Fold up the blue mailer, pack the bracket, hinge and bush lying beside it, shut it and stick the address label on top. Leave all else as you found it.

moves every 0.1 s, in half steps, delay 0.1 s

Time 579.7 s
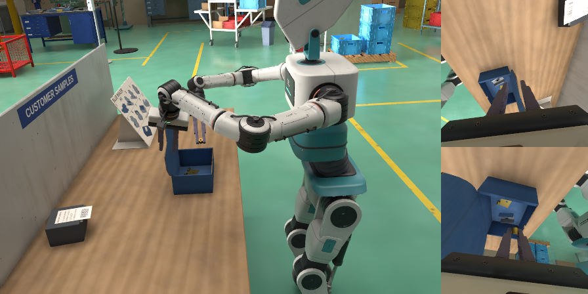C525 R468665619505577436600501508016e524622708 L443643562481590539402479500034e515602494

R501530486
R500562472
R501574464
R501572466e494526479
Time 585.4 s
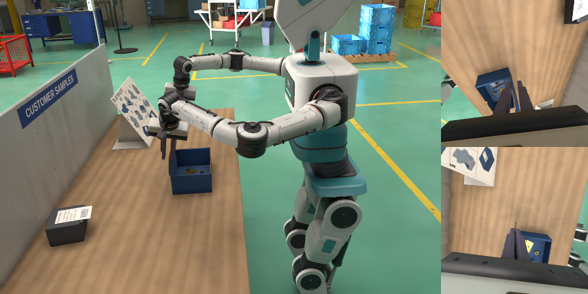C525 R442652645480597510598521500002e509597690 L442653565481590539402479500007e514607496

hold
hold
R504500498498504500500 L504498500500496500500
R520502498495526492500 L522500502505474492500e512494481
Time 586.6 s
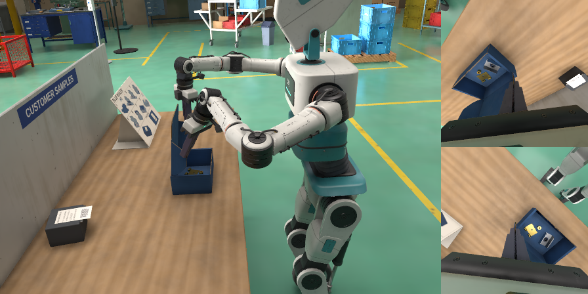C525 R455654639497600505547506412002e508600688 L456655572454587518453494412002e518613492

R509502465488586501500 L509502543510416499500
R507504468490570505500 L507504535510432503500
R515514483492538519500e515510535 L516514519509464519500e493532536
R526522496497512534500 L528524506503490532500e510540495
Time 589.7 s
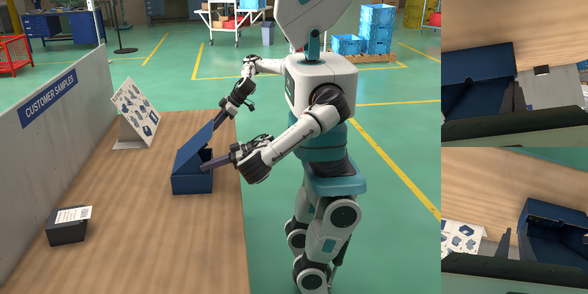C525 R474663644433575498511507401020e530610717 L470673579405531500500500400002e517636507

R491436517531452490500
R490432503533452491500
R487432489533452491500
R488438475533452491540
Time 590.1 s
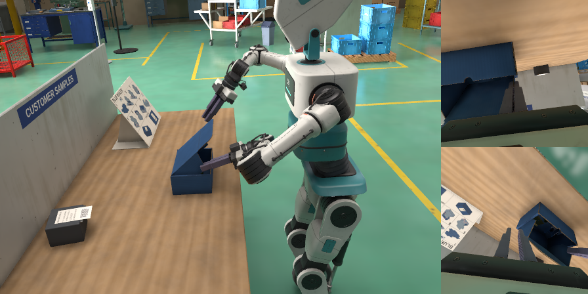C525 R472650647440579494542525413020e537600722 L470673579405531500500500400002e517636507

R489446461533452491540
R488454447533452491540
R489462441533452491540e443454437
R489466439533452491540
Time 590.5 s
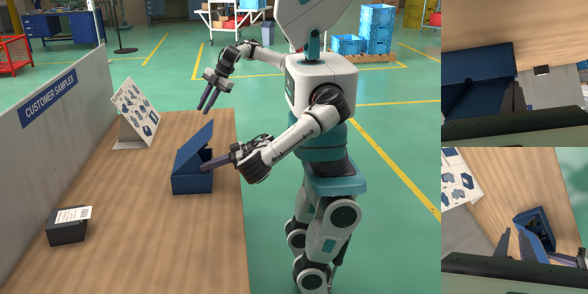C525 R470637637449586494575540447034e528591714 L470673579405531500500500400002e517636508

R491468439531452490535
R491476435529454492500
R494496429527460492500
R498516428523468494500
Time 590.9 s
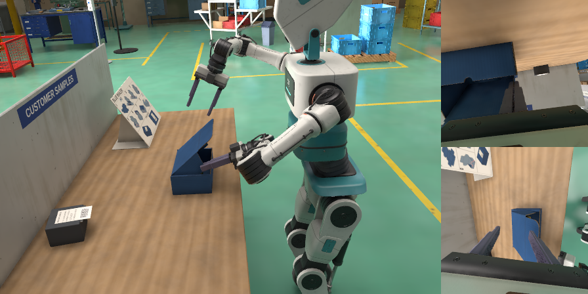C525 R468631623457590498590542486080e517583698 L470673579405531500500500400002e516636508

R501532434512482499500
R508540450502496504500
R520538476499500514500e495506492
R531530494498500524500
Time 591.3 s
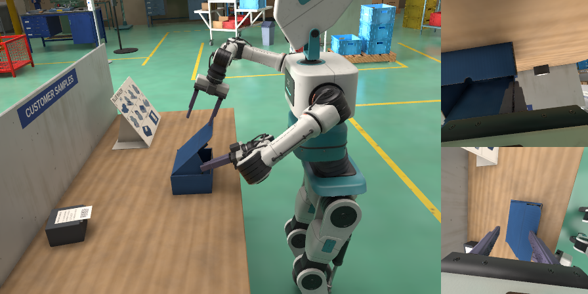C525 R469638610457590501590543500080e509583684 L470673579405531500500500400002e516636508

R532524501500500528500
R532528501500500526500
R528532500500500524500
R526536502500500524500
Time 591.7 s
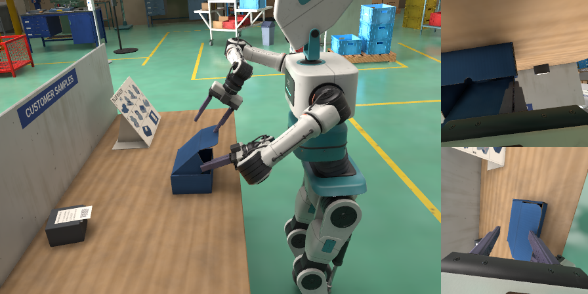C525 R475643610439579500579561499079e509583685 L470673579405530501499500400002e517636508

R522538502502500520500
R516540501503500514500
R506538500501500510500
R500532500500500506500
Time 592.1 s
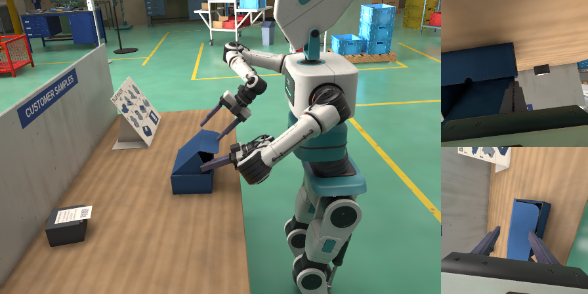C525 R478651610427568500568573500079e507587681 L470673579405531501499500400002e517636507

R500520500500500502500
hold
hold
R498502502
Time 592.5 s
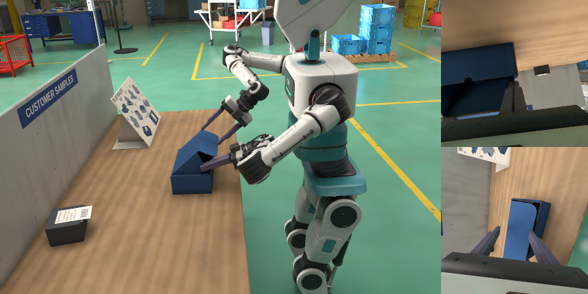C525 R479654610425567500567575500079e506590679 L470673579405531501499500400002e517636507

L500498500500498502512
hold
hold
L500502500500500500500
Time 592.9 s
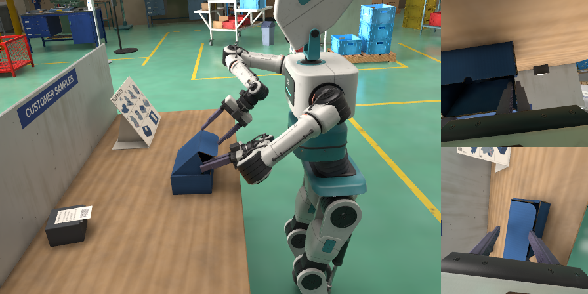C525 R479654610426567500567574500080e506590679 L470672579405531500500500400014e516636508

L504502500
L514498499500504500500
L524492498
L527492492500502500500
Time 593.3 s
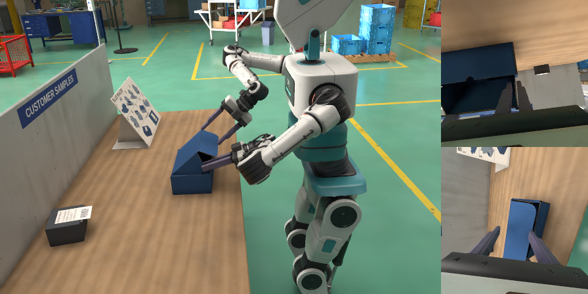C525 R479654610426567500567574500080e506590679 L472672579405531502498500400014e517636507

L523494486500504498486
L510500473499512492500e512468447
L495508465497520488500e520446423
L476514478497522486500e522442428
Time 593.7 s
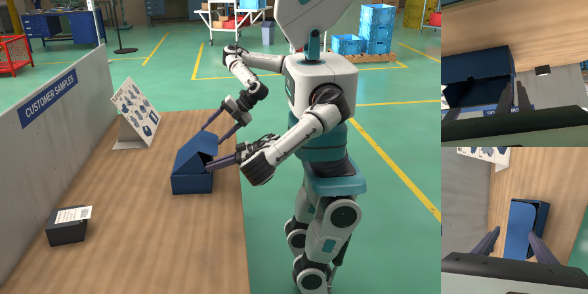C525 R479654610426567500567574500080e506590679 L476671576406533506494500400014e519633501

L464516497499522486500e518450447
L465518509499520486500e511458467
R496506500 L473520512499516488500
R492518497500502500500 L485520509498510494500
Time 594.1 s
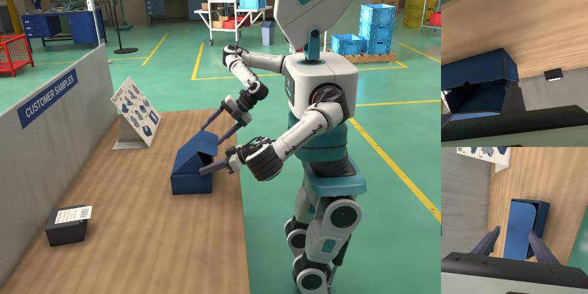C525 R478654610426567500567574500080e506590679 L469675574413544521476500403000e522622489

R486530497500504500500 L494516505
R480532498500504500500
R476534498498500494500
R470534498499500482500e503504514
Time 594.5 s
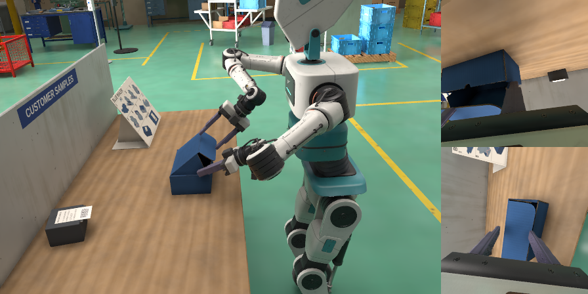C525 R476660610427568502568573499080e505593678 L467677575414545524473500404000e523621488

R466534499498500472500e507498519
R464532501498500470500
R468526501498500474500
R482514501499500486500
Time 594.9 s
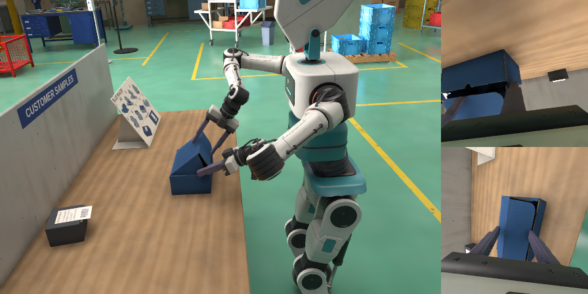C525 R469667610442582502582558498080e506594682 L467677575414544524473500404000e523622488

hold
hold
R482516503500500474500
R472528502500500452500
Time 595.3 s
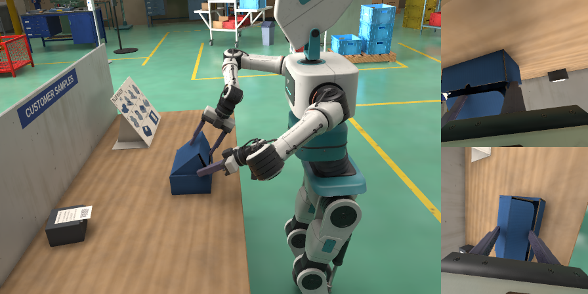C525 R468668610448585501585552499080e506594682 L467677575414544524473500404000e523622488

R480524498497500460500
R500520498498498478500 L502510500
R512520499499500482500
R514520499500500478500
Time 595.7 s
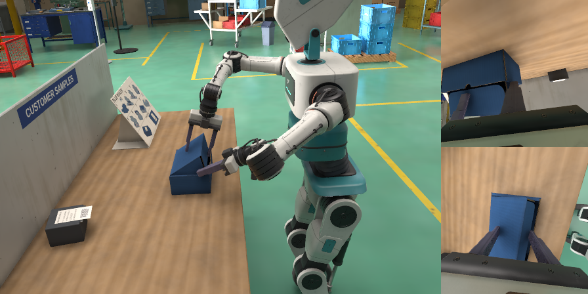C525 R465673610472596501596528499081e506597681 L467677575414544524473500404000e523622488

R514520499498500474500
R514522499498500474500
R514524499500500472500
R514524499500500472500
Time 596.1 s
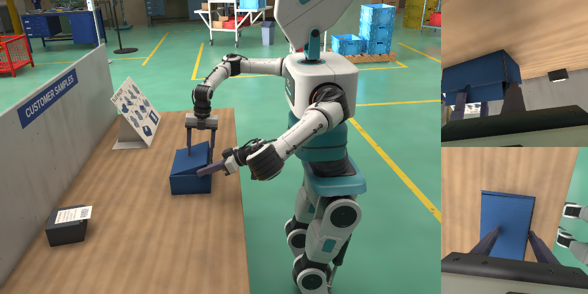C525 R467676610490599500599510498080e505599679 L467677575414544524473500404000e523622488

R512524499500500478500
R510524501499500486500
R506522500500500496500
R506518500502498502500
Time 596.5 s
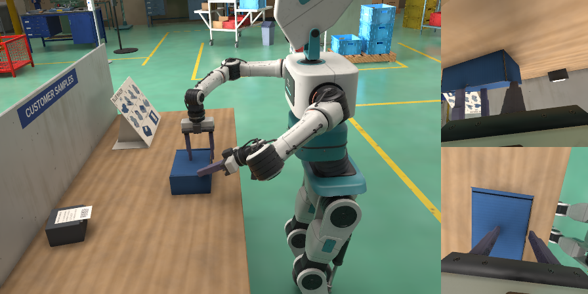C525 R468679610502600499600498498080e504603675 L467677575414544524473500404000e523622488

hold
R506516500500500498500
hold
hold
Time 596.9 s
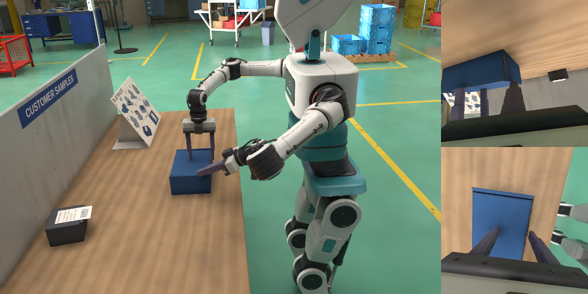C525 R468680610498600499600502498080e504603676 L467677575414544524473500404000e523622488

hold
R506476500500504494500 L501486486492502501500
R502442502500510494500 L496468470482504505500
R492438503500522498500e500462496 L482474446475506510500e516460471
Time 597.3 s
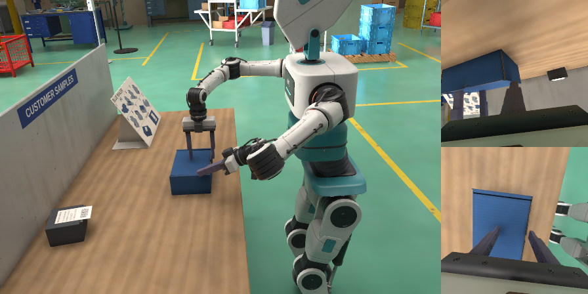C525 R469676610500600500600500496080e504602676 L467675573413544523472495404000e523621487

R485460509502532500500 L468498429471506514500
R479478510502536500500 L457514418469508514500
R475486510502538500500 L453522414471508514500
R475490512500536500500 L453524414471508516500e535486469
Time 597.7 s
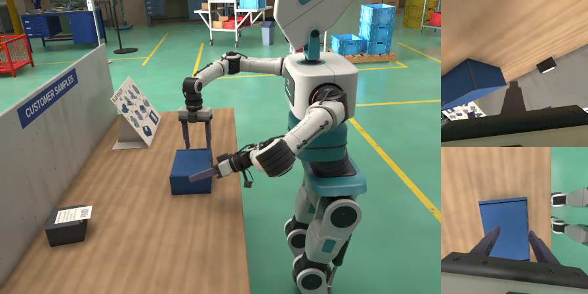C525 R466668612500600500597500475080e504597676 L461674560411541519469475408000e529614479

R475490514500536500460 L453522414471508514510e532490475
R477490514502538502460 L449520416471508514500e532498477
R477490512502536502460 L451522414469508514528e536510477
R477490512500536500464 L453518414469506512500e530508482
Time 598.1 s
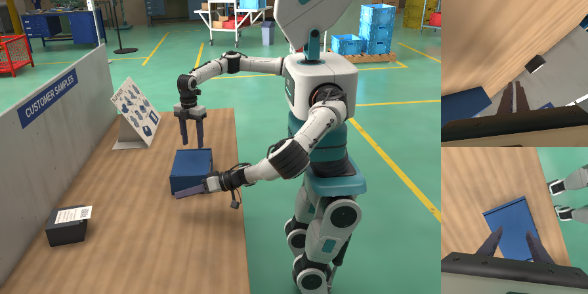C525 R460665615500600501584501446055e504595675 L449679538407534516467449421019e537612473

R479490512500536500500 L453514414469506512500
R479490512500536502500 L451512414467506511500
R479490512500536502500 L453510412467506509500
R479490512500536500500 L455504410469506510500
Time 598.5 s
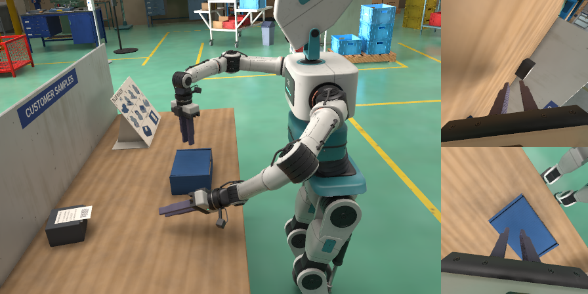C525 R455663617499600501566501425029e504594674 L438683519405530513469428438028e542614470

R479490510498538500500 L455500410469506508500e504494496
R477490510498538500500 L457496410467506507500e494492502
R477490510500536500500 L455490410467504509500
R479490510500536500500 L457492410467504507500
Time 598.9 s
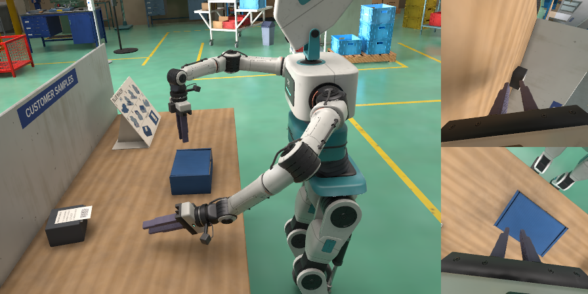C525 R450661620500600500542500409029e504594673 L428682499404526511471413459028e543613469

R479492510500534500500e499488488 L459492410467504507500
R488494505500520500500e501490492 L459488410467504507500
R496498502 L461490417469504508500
L476492448482502505500
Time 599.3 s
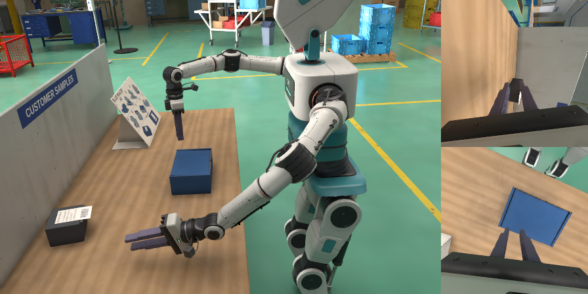C525 R447659621500600500523500403029e504592670 L419680479403523508476405483028e541614471

hold
L500498500498500500500
hold
hold
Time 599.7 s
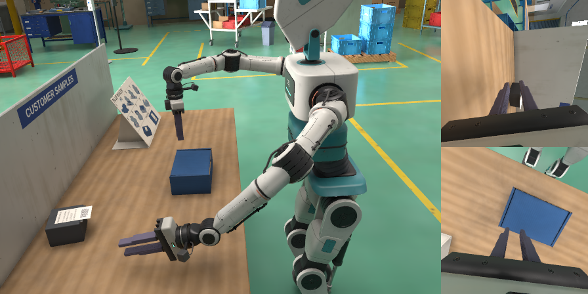C525 R447659622500600500523500403029e504593670 L417679475403523508477403489028e539615472

B500500499
L500500500 B502500489
B505500472
L496500504 B507500456
R500502504 L496500506 B509499445
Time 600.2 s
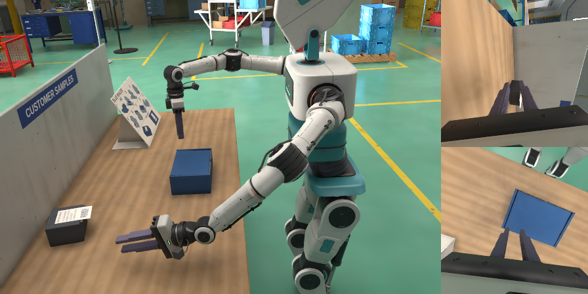C525 R447659627500600500520500402029e506593674 L412679481403523512476403490028e533615474

B509499443
R500500502 L500500502 B508500449
B506500463
L502502496 B503500481
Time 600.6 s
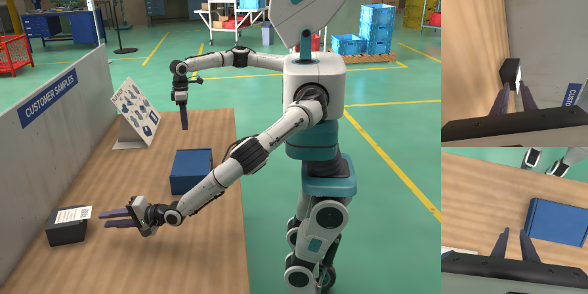C525 R450659652500600500503500400029e516593688 L391679514407523527475403494028e510615486

R500500496
L502500494
L502500496
hold
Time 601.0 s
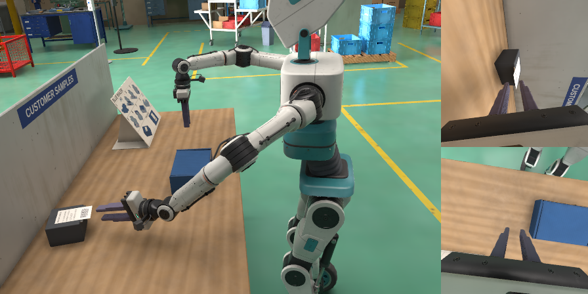C525 R451659656500600500500500400029e518593690 L388679520407523530475403495028e506615489

hold
hold
L473506512
L446512524
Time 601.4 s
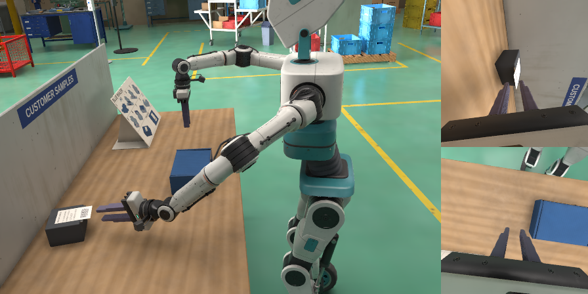C525 R451659656500600500500500400029e518593690 L388679520407523530475403495028e506615489

L440512525
L451508516
L461502511
L471502510
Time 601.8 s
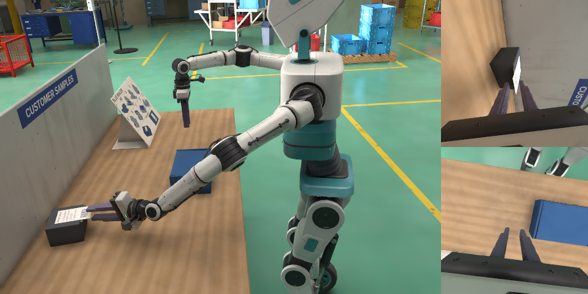C525 R451659656500600500500500400029e518593690 L376682525408523531475403495028e498620500

L484502505
L494502502
hold
L500500500502500500472
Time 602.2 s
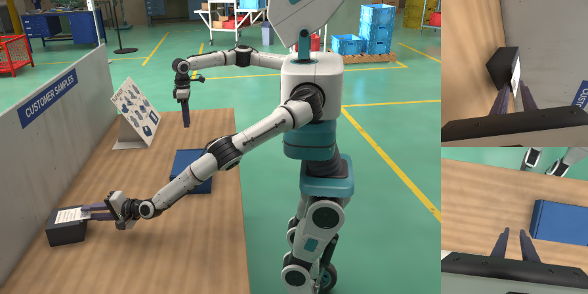C525 R451659656500600500500500400029e518593690 L372682526408523531475403495028e495622505

hold
hold
hold
hold
